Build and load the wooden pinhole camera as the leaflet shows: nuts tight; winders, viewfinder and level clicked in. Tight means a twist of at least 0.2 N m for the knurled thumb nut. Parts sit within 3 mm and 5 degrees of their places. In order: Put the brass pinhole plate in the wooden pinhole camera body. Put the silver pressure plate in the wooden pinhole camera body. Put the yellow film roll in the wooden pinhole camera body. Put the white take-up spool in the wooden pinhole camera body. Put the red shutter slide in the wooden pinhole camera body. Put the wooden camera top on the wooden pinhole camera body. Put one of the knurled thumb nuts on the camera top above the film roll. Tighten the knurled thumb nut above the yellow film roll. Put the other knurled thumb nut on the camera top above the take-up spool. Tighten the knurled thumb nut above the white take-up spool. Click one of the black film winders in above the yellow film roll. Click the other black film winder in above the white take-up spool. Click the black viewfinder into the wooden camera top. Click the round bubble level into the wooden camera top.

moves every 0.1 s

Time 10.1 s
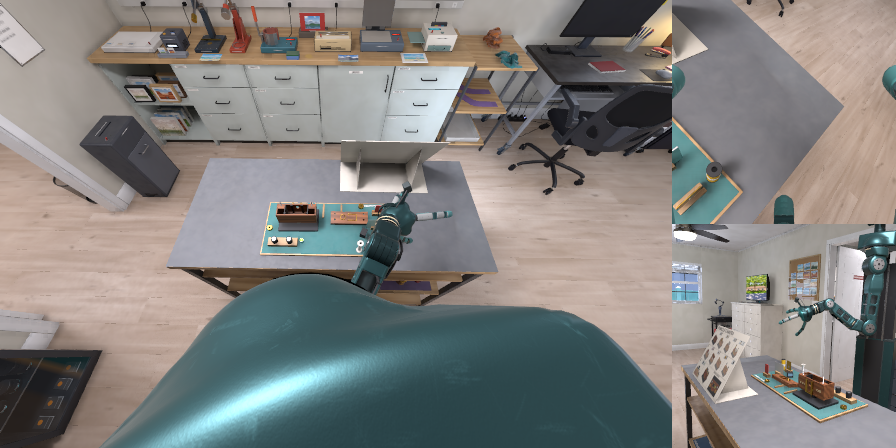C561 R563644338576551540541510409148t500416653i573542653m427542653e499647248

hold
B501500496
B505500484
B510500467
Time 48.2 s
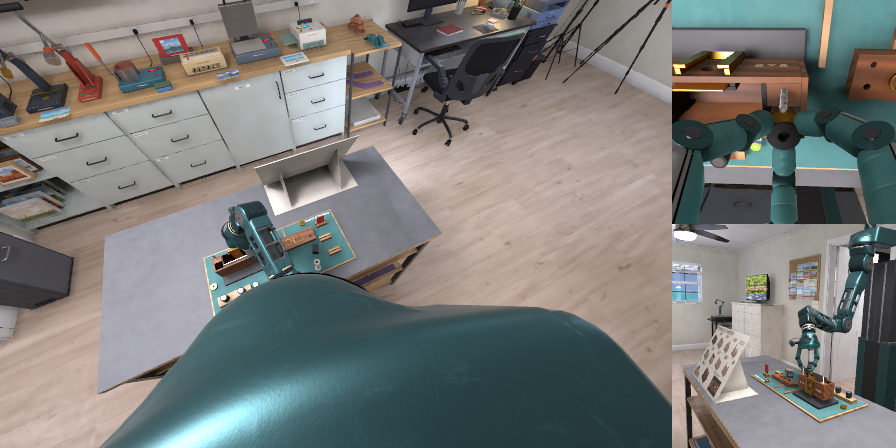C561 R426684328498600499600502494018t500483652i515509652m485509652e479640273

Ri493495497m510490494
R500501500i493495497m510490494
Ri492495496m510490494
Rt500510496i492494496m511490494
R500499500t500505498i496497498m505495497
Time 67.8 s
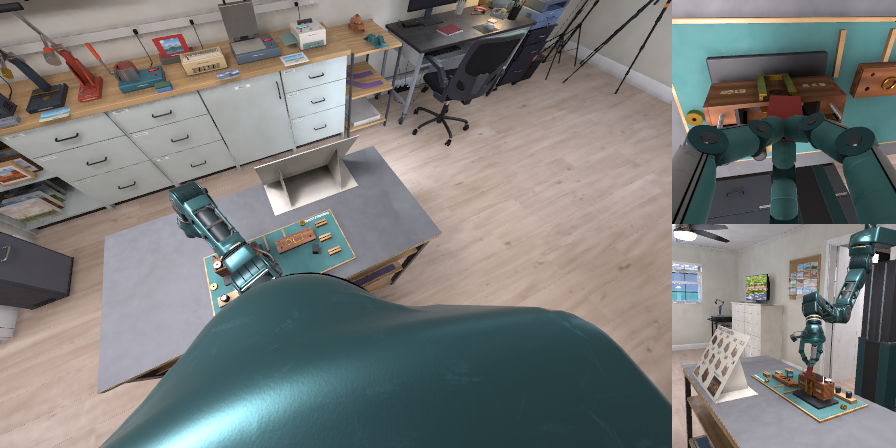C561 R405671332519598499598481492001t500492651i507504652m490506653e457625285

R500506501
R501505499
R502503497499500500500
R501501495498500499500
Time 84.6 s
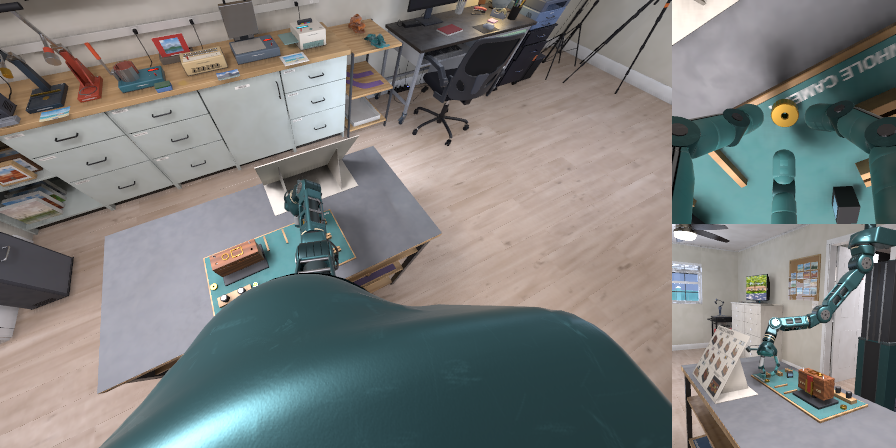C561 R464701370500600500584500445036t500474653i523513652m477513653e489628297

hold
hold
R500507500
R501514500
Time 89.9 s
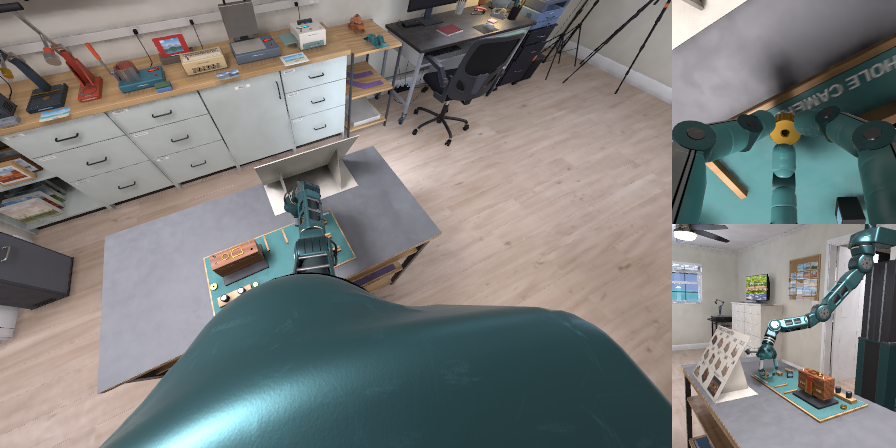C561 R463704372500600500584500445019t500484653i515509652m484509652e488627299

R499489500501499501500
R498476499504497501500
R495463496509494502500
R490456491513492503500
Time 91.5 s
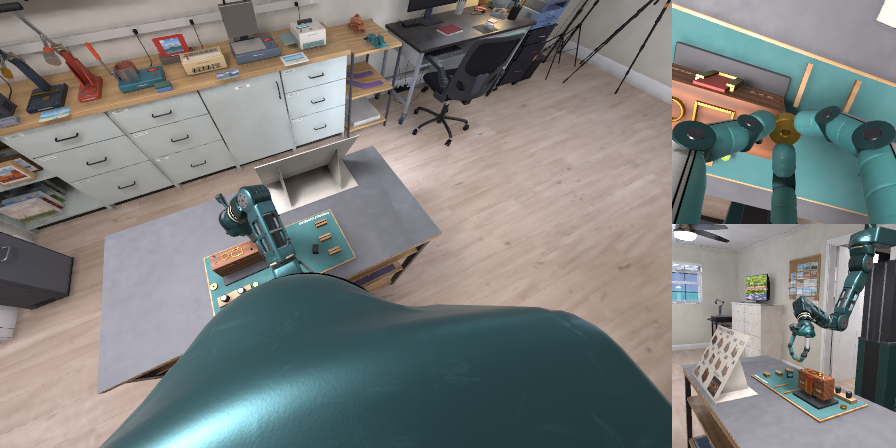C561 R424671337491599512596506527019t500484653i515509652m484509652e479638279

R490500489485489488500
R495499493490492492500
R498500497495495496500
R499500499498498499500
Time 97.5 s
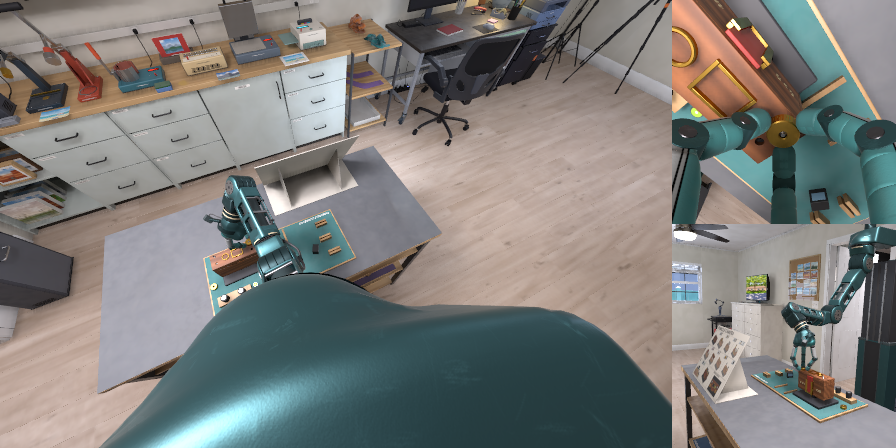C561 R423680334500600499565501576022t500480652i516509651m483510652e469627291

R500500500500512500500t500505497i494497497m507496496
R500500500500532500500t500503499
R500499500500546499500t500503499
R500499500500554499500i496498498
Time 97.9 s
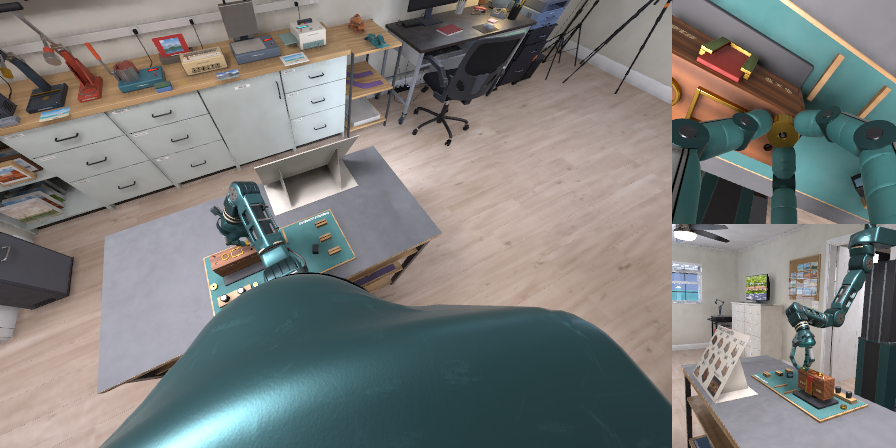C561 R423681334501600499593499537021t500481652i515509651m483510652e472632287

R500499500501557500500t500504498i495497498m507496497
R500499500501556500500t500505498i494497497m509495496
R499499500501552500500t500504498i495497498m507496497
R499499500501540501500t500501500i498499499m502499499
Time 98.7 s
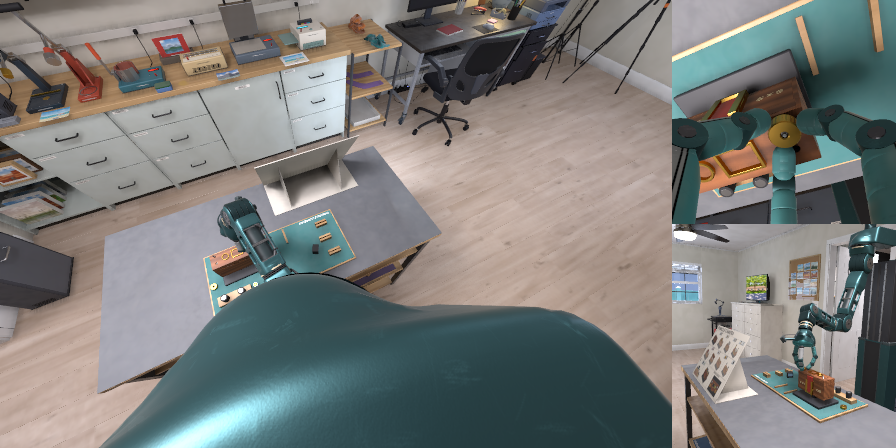C561 R423680335500600500592500462025t500480652i517510652m481511652e476639275

R500501500500455500500
R500501500499446500500
R500500500499443500500
R500499501499444501500
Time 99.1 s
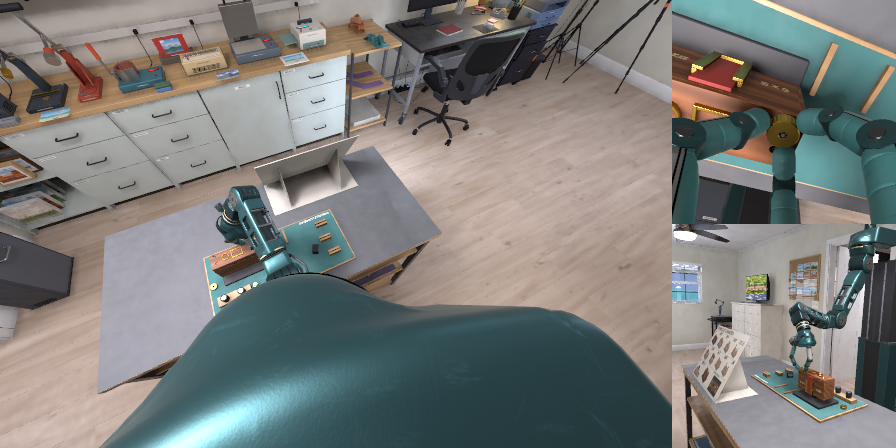C561 R422680334501600500593499536025t500479652i517510651m482511652e473634283

R500500500499448501500t500501501i500500501m501499501
R500499500499460500500t500500501i500500501m501499499
R499499500500474500500t500504499i495497498m506497498
R500500500500494500500t500508497i490494495m511494495
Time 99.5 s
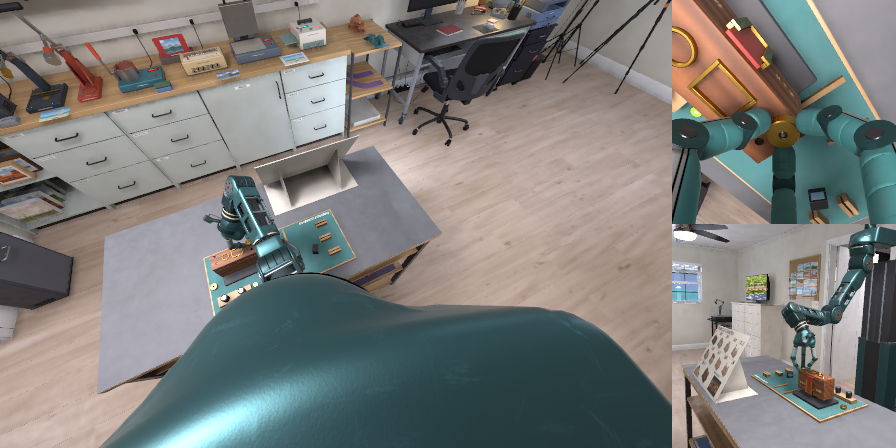C561 R423680334500600500564500576022t500481652i516509651m483510652e469627291

R500500500500513500500t500507497i491495496m510494496
R500500500500532500500t500504498i495497498m507496497
R500500500500546500500m507496497
R500500500500554500500
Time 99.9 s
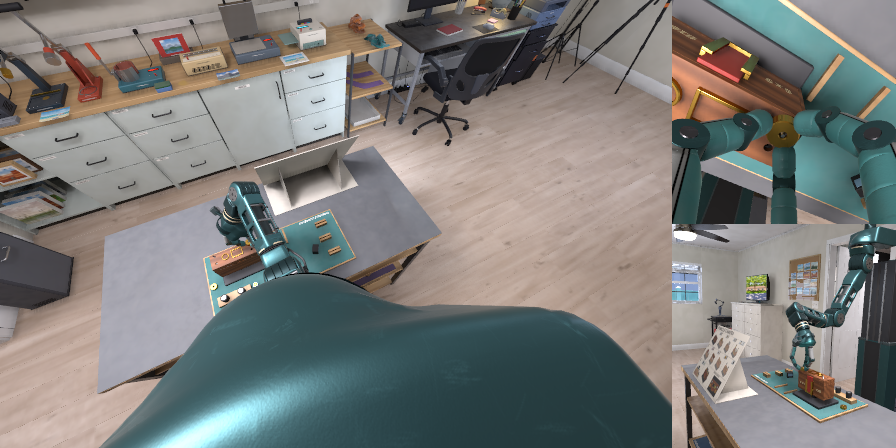C561 R423681334500600500593500537020t500481652i515509651m483510652e472632287

R500500500500557500500t500505498i494496497m508495496
R500500500501556500500t500506498i492496497m510494496
R499500500501552500500t500505498i494497497m508496496
R499499500500540500500t500501499i498499499m503498499
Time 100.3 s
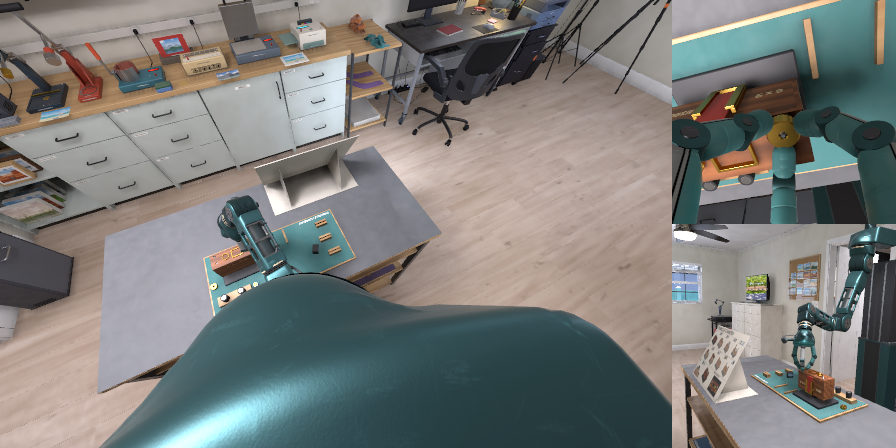C561 R423680335500600500593499463020t500482651i515509652m483510652e475638277

R499499500500527501500t500499500i501500500m499500500
R499500500501514500500t500498500i501501500m499501500
Rt500498500
hold
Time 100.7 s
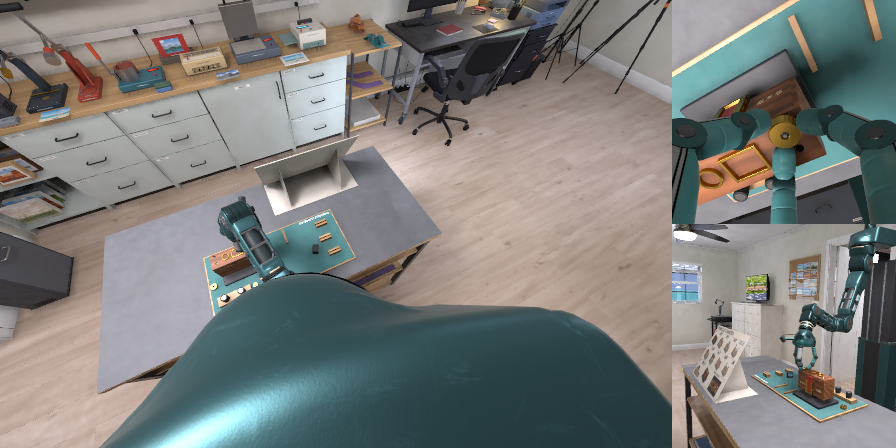C561 R422680335500600500585500447024t500480651i517510652m481511652e476639274

hold
R500500499499491500500
R501500500499481500500i500500499
R501500500500467500500
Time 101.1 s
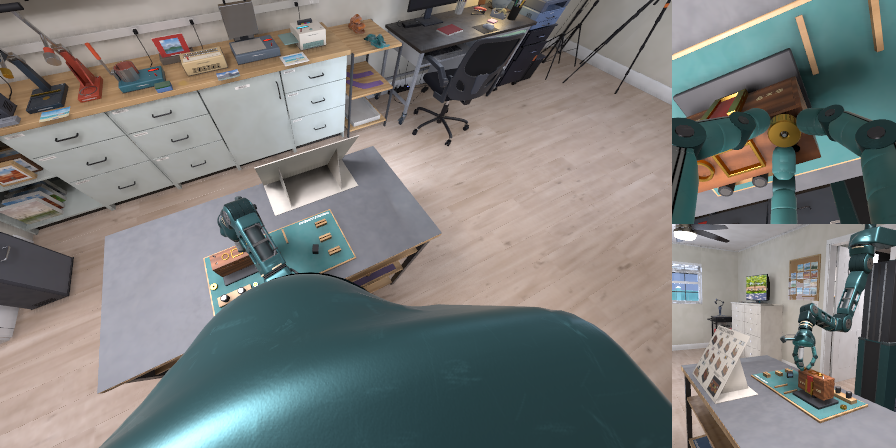C561 R423680335500600500593500463025t500479651i517510651m482511652e476639275

R500500500500455500500
R500500500500447500500
R500500501499443500500
R500500501499444501500
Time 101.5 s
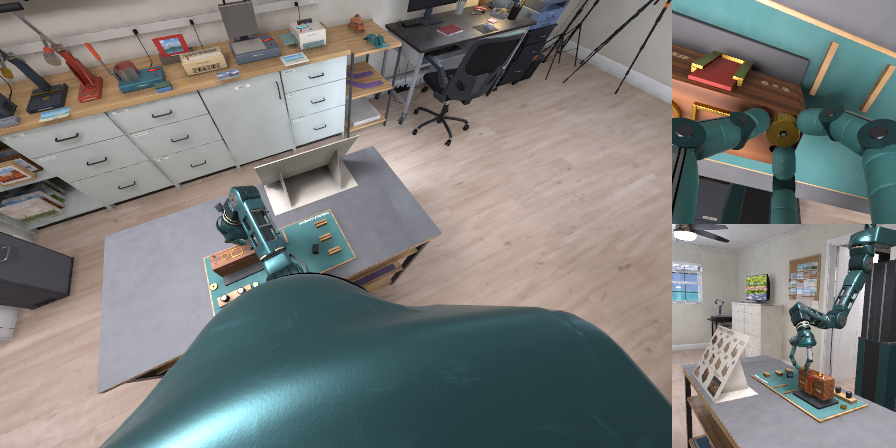C561 R423680334501600500593499537025t500479651i517510651m482511652e473634283

R499499501499448501500t500500501i500500501m502499500
R499499500500460501500t500503501i498499501m503498500
R499499500500475500500i498499501
R500500500500495500500t500501499i498499499m504498498
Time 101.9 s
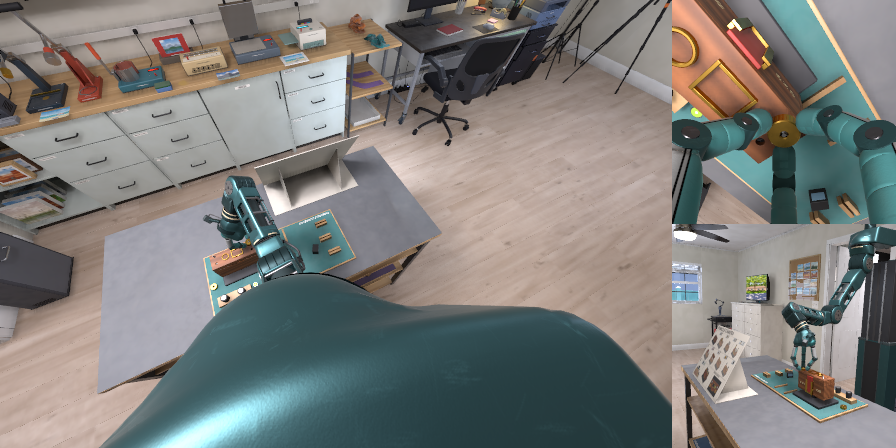C561 R422680334500600500565500576022t500481653i517510652m482510653e469627291

R500500501500513500500t500503498i495497497m508496496
R501501501500532500500t500502498i497498498m506497497
R500500500500545500500i496498498m506497497
R500499500500554500500t500504498m507496497
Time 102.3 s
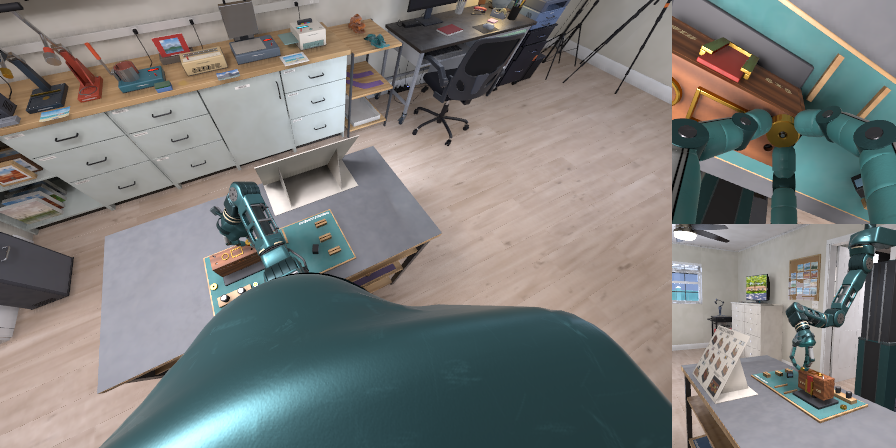C561 R423681334500600500593500537021t500481651i516509651m483510652e472632286

R500499500500557500500i495497497m508495496
R500500500500556500500t500505498i494496497m509495496
R499500500501552500500t500504498i495497497m507496496
R499499500501540500500t500501500i499499500m502499499
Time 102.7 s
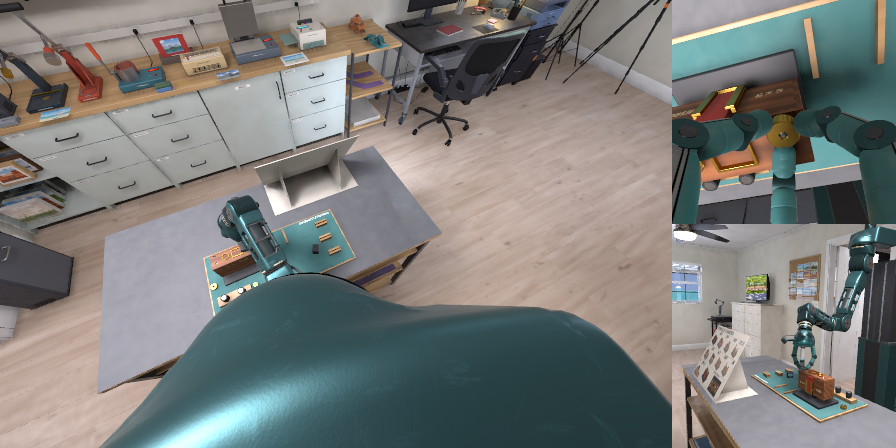C561 R423681335500600500593500463021t500482651i515509651m483510652e476638277

R499499500501525500500t500499500i501500500m499500500
R499499500500505500500t500498500i501501500m499501500
R500500500500487500500
R501501500500469500500
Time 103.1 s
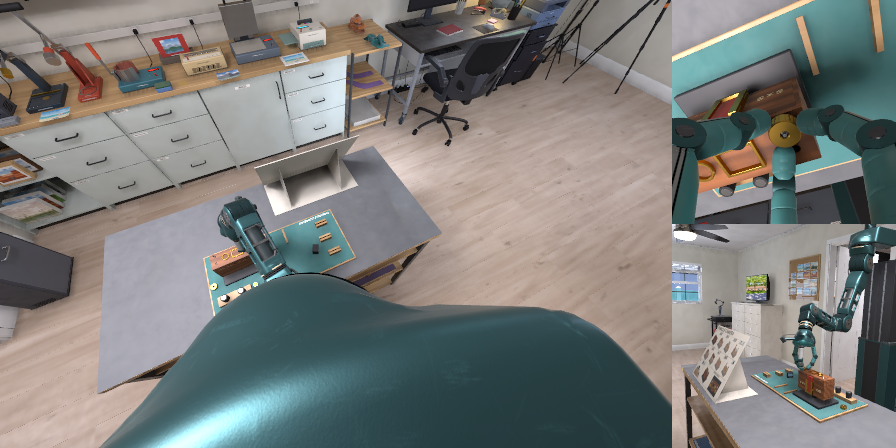C561 R423680335500600500593500462024t500480651i517510651m481511652e476639275

R501501500500455500500
R500500500500446500500
R499500500499443500500
R499500501499444500500
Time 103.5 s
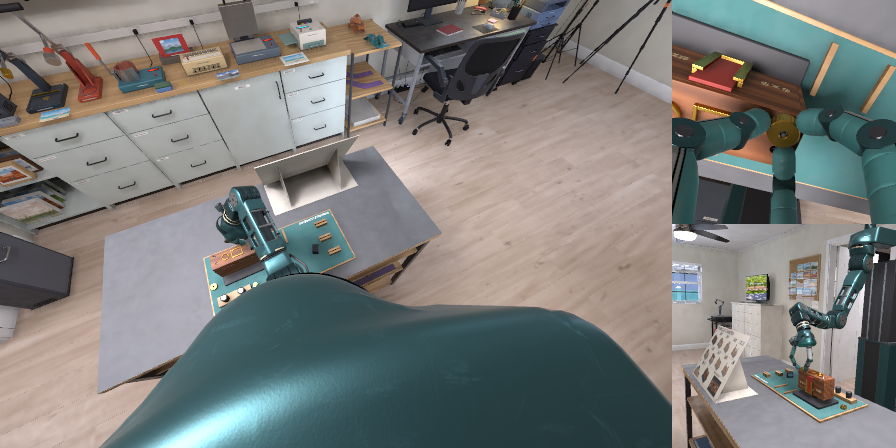C561 R422681334500600500593500536024t500479651i517510651m482511652e473634283

R500499501499448500500t500500501i500500501m502499500
R500499500499460501500t500502501i498499501m503498500
R500499499500474501500
R500500500500494500500t500500499i499499500m502499499
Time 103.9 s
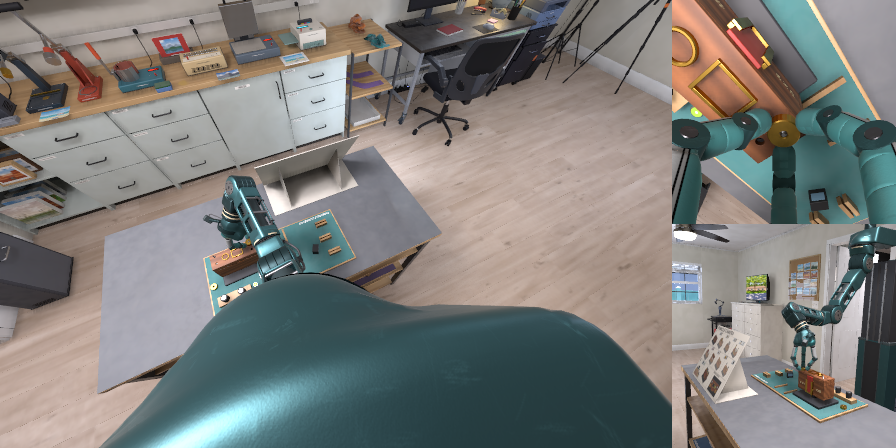C561 R423680334499600500564500577023t500480652i516510652m483510653e469627291

R500500500500513499500t500503498i495497497m506496497
R500500500500532499500t500504498i494497496m507496496
R500500500500546500500t500505499i494496497m508496497
R500500500500554500500m508495496
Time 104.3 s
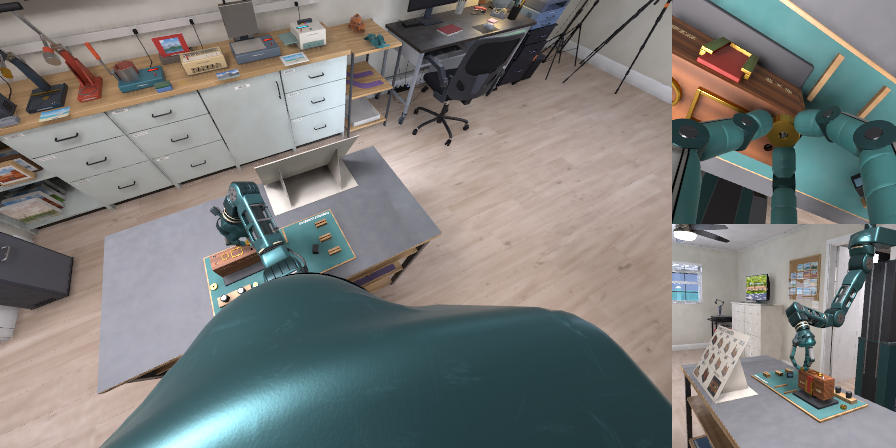C561 R423681334501600499593500537021t500481651i515509651m483510652e472632286

R500499500501557500500t500505498i493496497m509495496
R500500500501556500500t500506497i492495496m510494495
R500500500501552501500t500505498i493496497m508495496
R499499500500540501500t500501500i498499499m503498499
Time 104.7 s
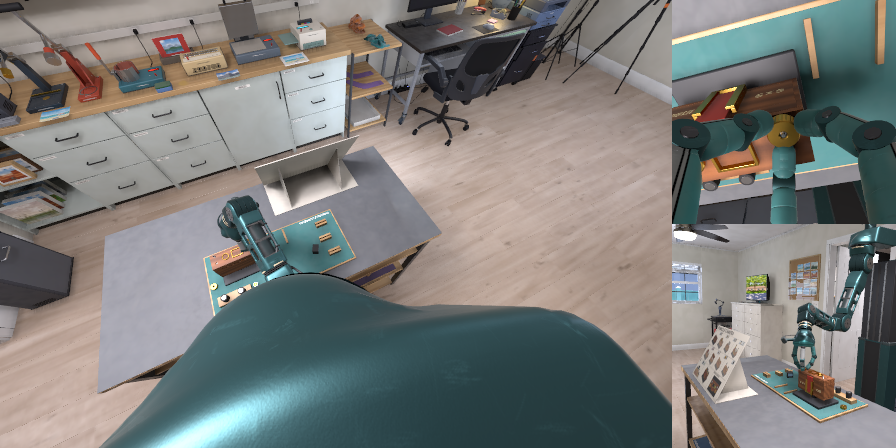C561 R423681335500600500593500462020t500482651i515509652m483510652e476638276

R499499500500525500500t500499500i501500500m499500500
R499500500500505500500t500498500i501501500m499501500
R500500500501487500500t500497500i501501500m498501500
R500500500500469500500t500498500
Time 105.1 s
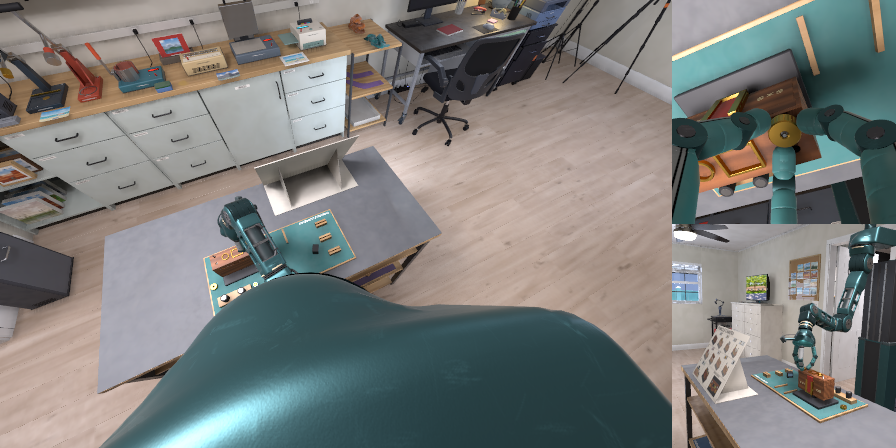C561 R423680335500600500593500462025t500479652i517510652m481511652e476639275

R500500500500455499500
R501500500500446500500
R500500500499443500500i501501500
R500500501499444500500
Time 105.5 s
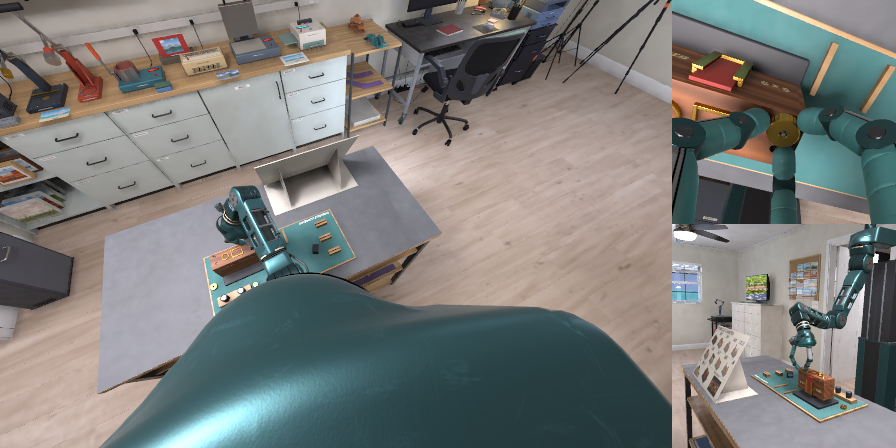C561 R422680334501600500593499536026t500479651i518510652m481511652e473634283

R499500501499448500500t500501501i498499500m502499500
R500500500499460501500t500503501m504498500
R500499499499474501500
R500500500500494500500t500502499i497498499m504497498
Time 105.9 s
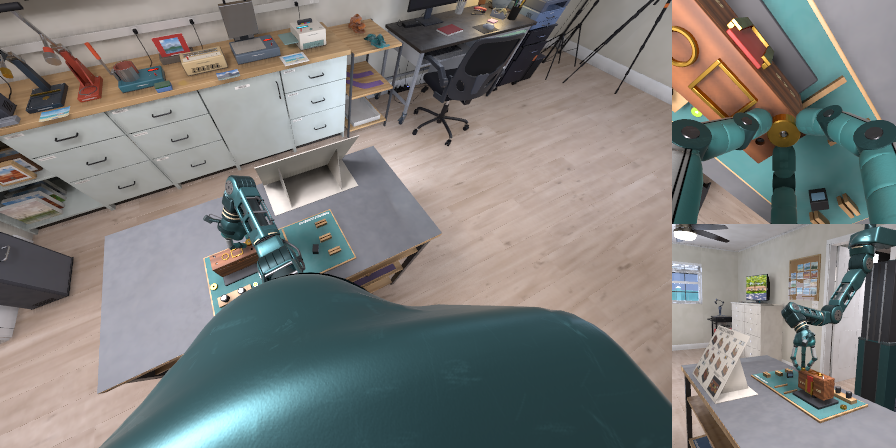C561 R423680334500600500564501576023t500481653i517510652m483510653e469627291

R500500500500513500500t500504497i493496496m508495495
R500500500500532500500i494496497m507496496
R500499500500546500500
R500499500500554500500
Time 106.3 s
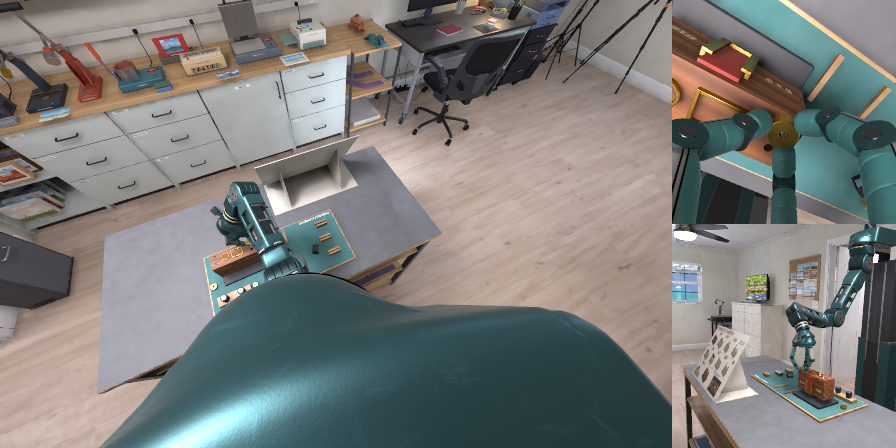C561 R423681334500600499593500537021t500481651i515509651m483510652e472632286

R500499500501557500500t500504498i494496497m508495496
R500499500501556500500t500505498i493496496m509495496
R499499500500552500500t500504498i494496497m507496496
R499499500500540500500t500501499i498499499m502499499
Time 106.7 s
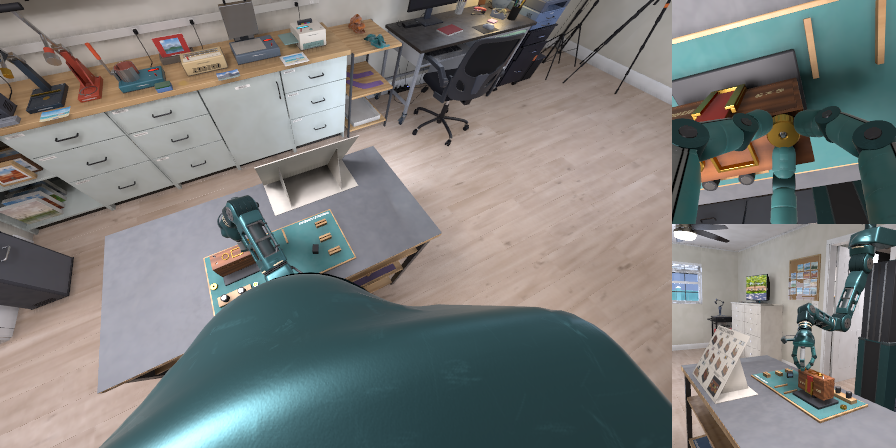C561 R423681335500600499593499463020t500482651i515509651m483510652e476638277

R499499500501527500500t500499500i501500500m499500500
R499499500501514500500t500498500i501501500m499501500
hold
R500500499
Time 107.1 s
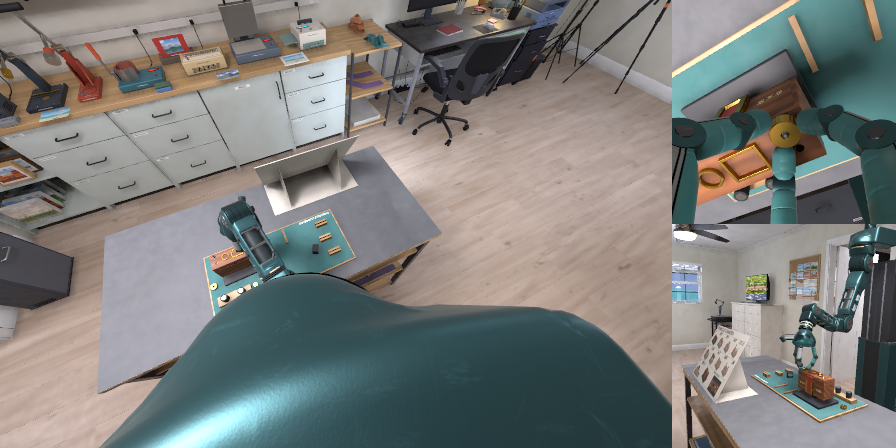C561 R422680335500600500585500447025t500480651i517510652m481511652e476639274

hold
R501501499500498500500
R501501500500492500500
R500500500499482500500
R500500500499468500500
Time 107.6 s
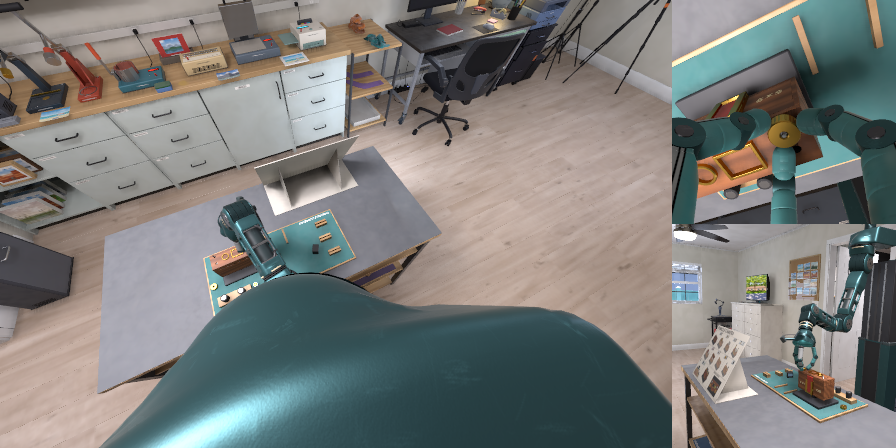C561 R423680334500600500590500457024t500480651i517510652m482511652e476639275

R500500500500455500500
R500500501500447500500
R500500501500443500500
R500499501500444501500
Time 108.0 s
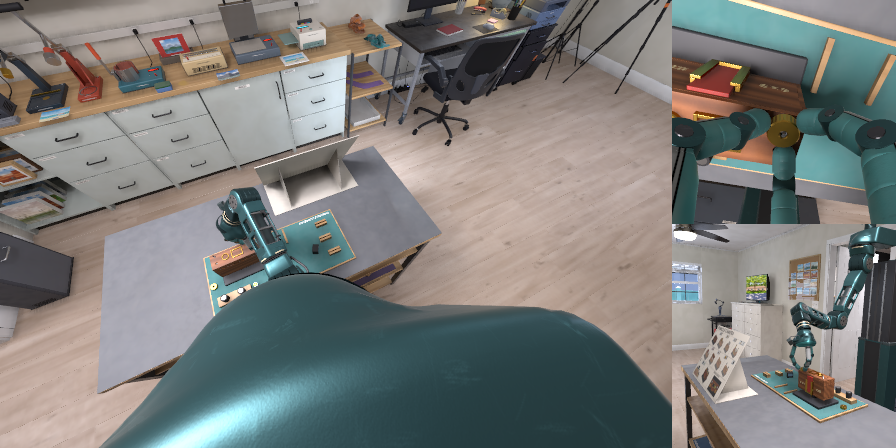C561 R423681334501600500596499526024t500480651i517510652m482511652e473634283

R500499500499448501500t500499502i499499501m502499501
R500499500499460500500t500498501i501500500m501500500
R499500500499475500500t500502500i496497499m505497498
R500500500500494500500t500507497i491495495m510494495
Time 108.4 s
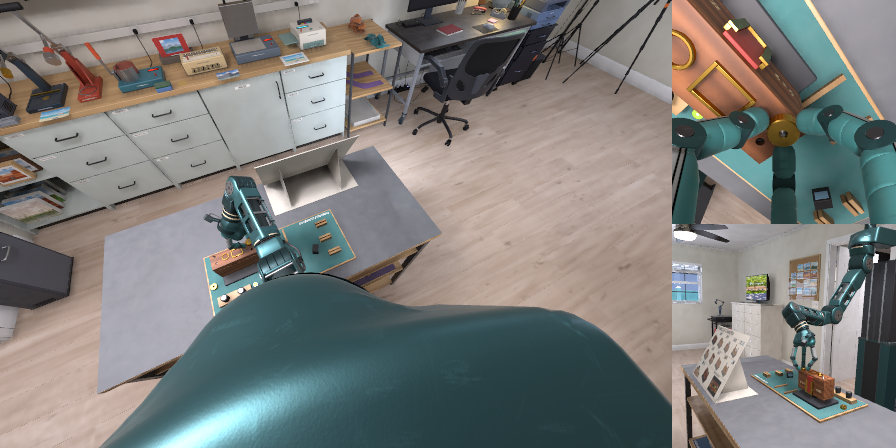C561 R423680334500600500566500575024t500478652i517510652m483510652e469627291

R500500500500513500500t500508497i489494495m511494495
R500500500500532499500t500505498i492495496m509495496
R500499500500546499500t500503499i494497498m507496497
R500499500501554500500
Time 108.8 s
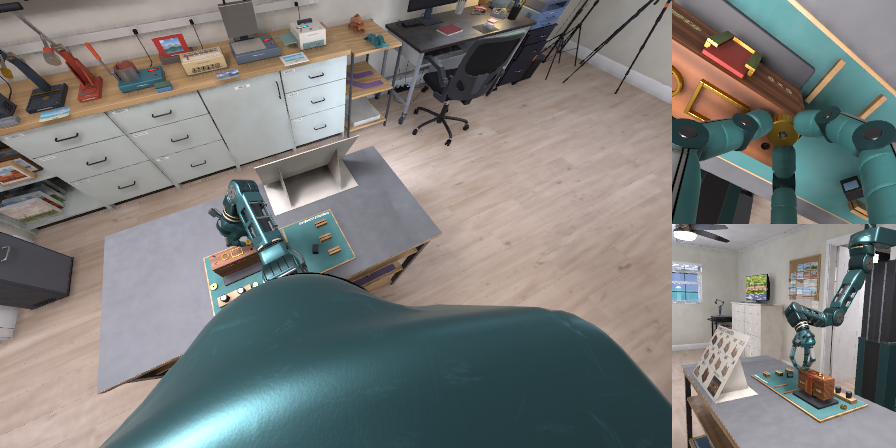C561 R423680334501600499589500546020t500481651i515509651m484510652e472631287

R500500500501557500500i493496497m508495496
R500500500501556500500t500505498i492495496m509495495
R499500500500552501500t500504498i493496496m508496496
R499500500501540501500t500501499i498499499m502499499
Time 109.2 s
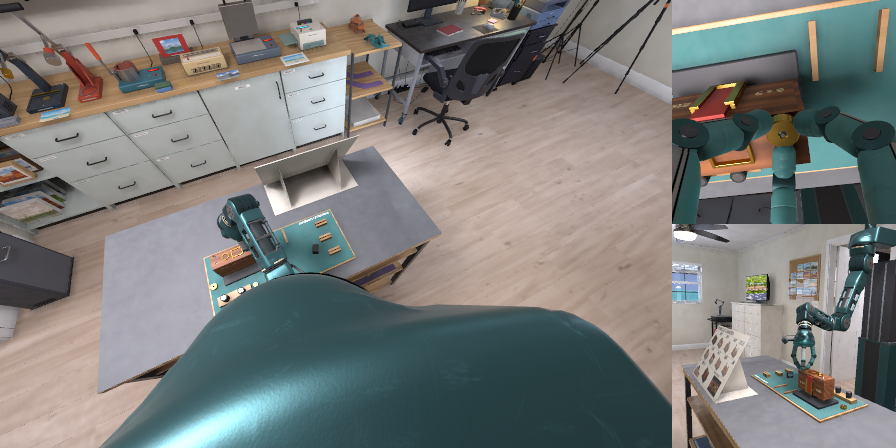C561 R423681335500600499595500470020t500481651i515509652m483510652e475638277

R499499500501525500500t500499500i501500500m499500500
R499499500500505500500t500498500i501501500m499501500
R499500500500487500500t500498500i501501500
R500501500500468500500
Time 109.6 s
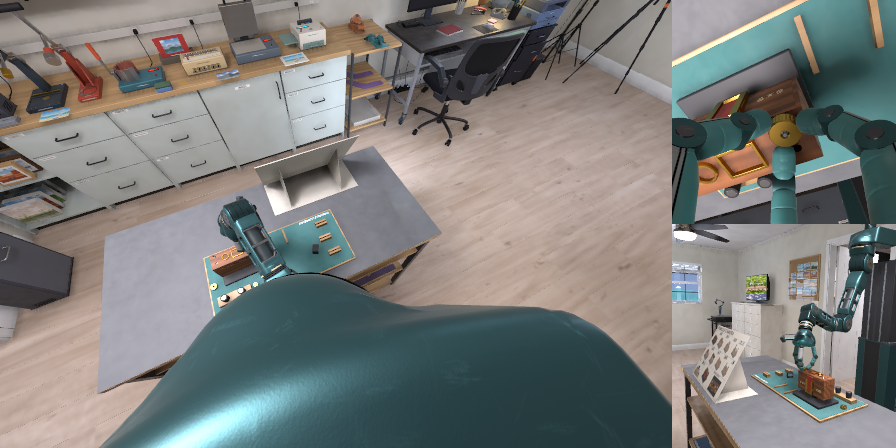C561 R422680335500600500590500457024t500480651i517510652m482511652e476639275

R501501500500455499500t500500501
R501500500500446500500
R500500500499443500500i501501500m499501500
R500500501499444500500t500499500
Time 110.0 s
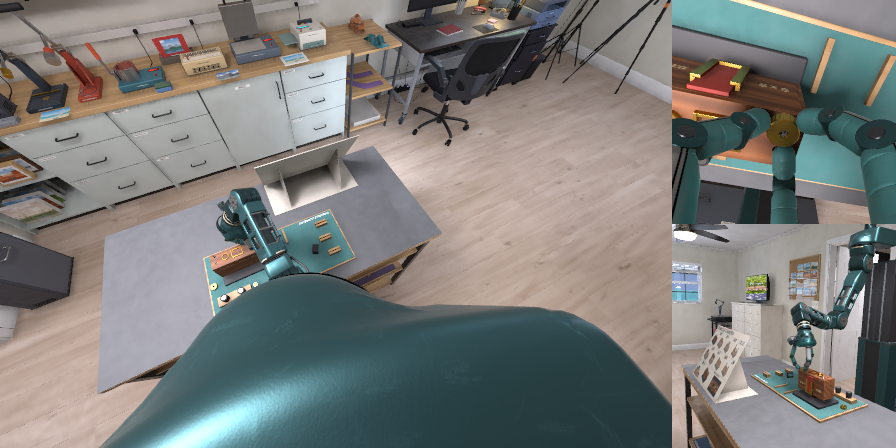C561 R423681334500600500596499527025t500479652i517510652m482511652e473634283

R499499500499449500500t500502500i499499500m502499500
R499499500499460501500i498499499m503498499
R500499500499474501500t500505498i494496497m507496497
R501500500500494500500t500507497i490494495m510494495
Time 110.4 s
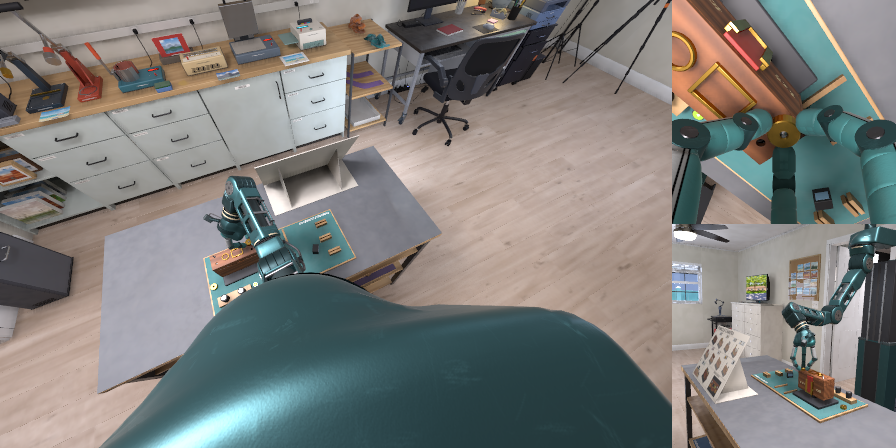C561 R423680334500600500566501575022t500481652i516509651m483510652e469627291

R500500501500513499500t500504498i494496498m507496497
R500500500500532499500i495497498
R500499500500546500500
R501500500501554500500
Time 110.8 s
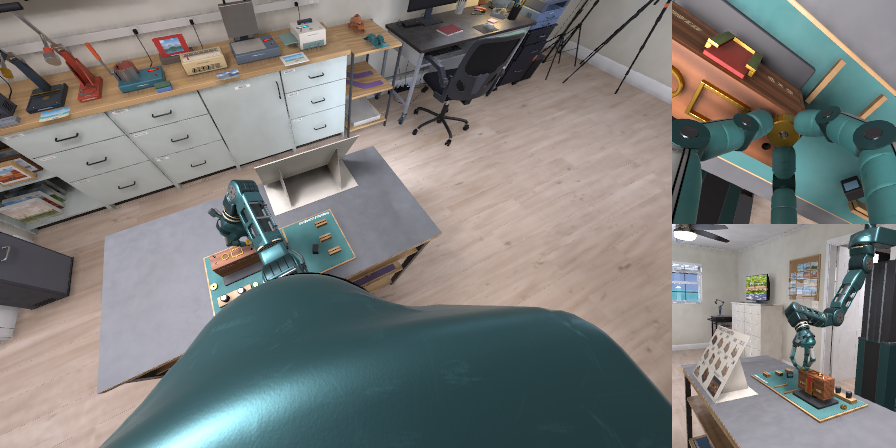C561 R423680334501600499589500546020t500482651i515509651m483510652e472632287

R500500500501556500500t500505498i494496497m508495496
R500500500501556500500t500506498i493496497m509495496
R500500500500552501500t500505498i494496497m507496497
R500500500500540501500t500501499i498499499m502499499
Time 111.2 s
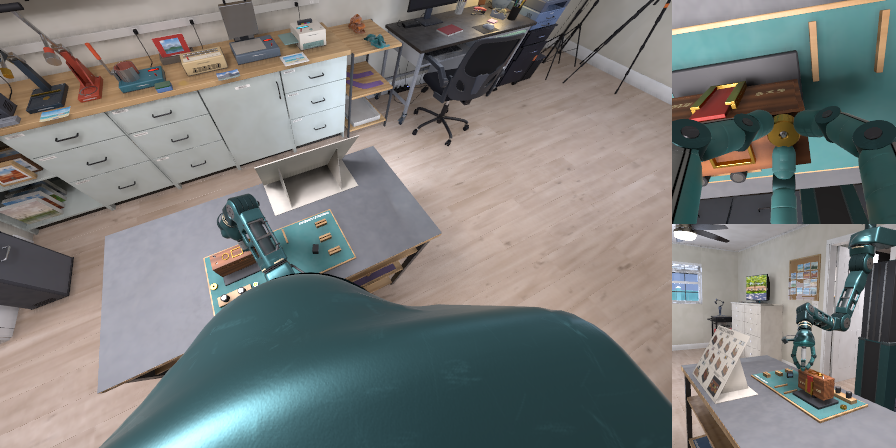C561 R423680335500600499595500470020t500482651i515509651m483510652e476638277

R499500500500525500500t500499500i501500500m499500500
R499500500500506500500t500498500i501501500m499501500
R500500499501488500500t500498500
R501500499500468500500
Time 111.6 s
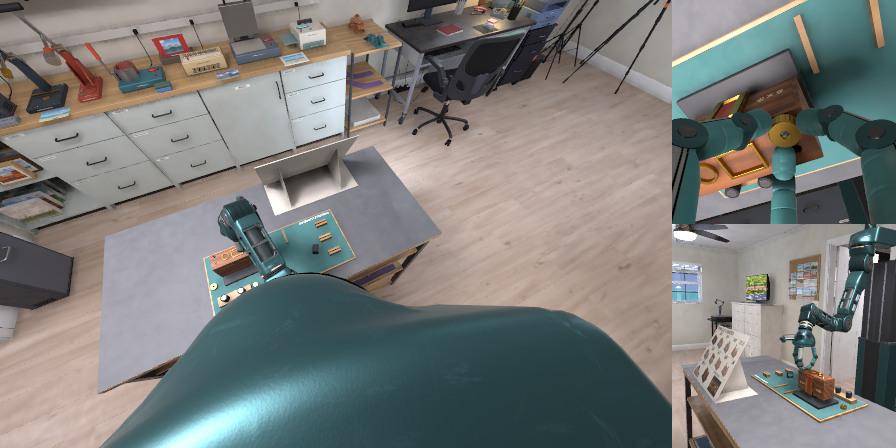C561 R423680334500600500590500457024t500480651i517510651m482511652e476639275

R500500500500454499500
R500500501500446500500
R500500501500443500500
R500500501499444501500
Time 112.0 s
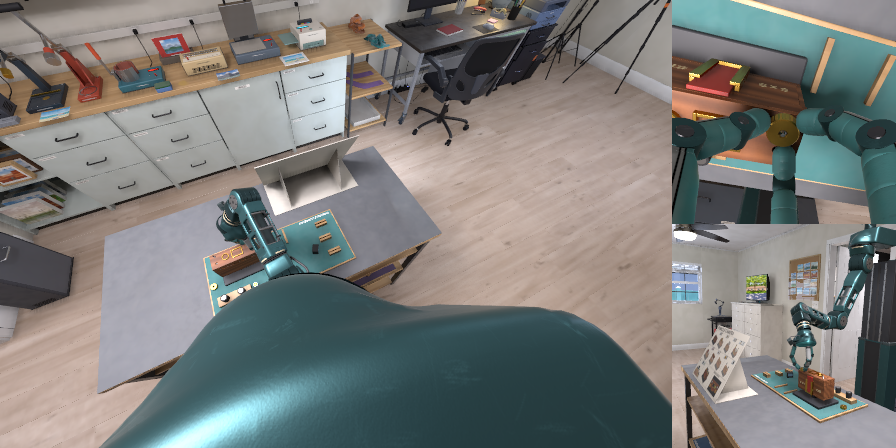C561 R423681334501600501596499527024t500479651i517510651m482511652e473634283

R499499500499449500500t500500501i500500501m501499501
R499499500499460500500t500499501i501501501m501500500
R499499500500474500500t500502499i496498498m505497498
R500500500500495500500t500507497i491495496m509495495
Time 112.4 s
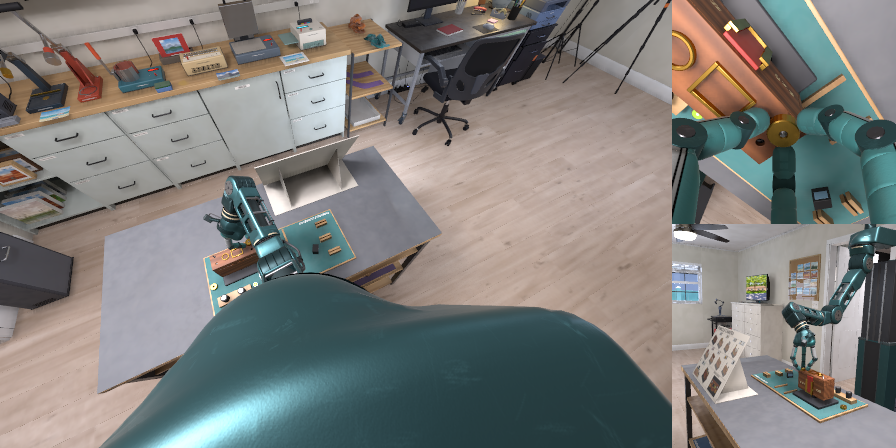C561 R423680334500600500566500575024t500479652i517510652m482510652e469627291

R500500500500513500500t500508497i490494495m511494495
R500500500500532500500t500505498i493496497m509495496
R500500500500546500500t500502499i495497498m507496497
R500500500500554500500t500503499
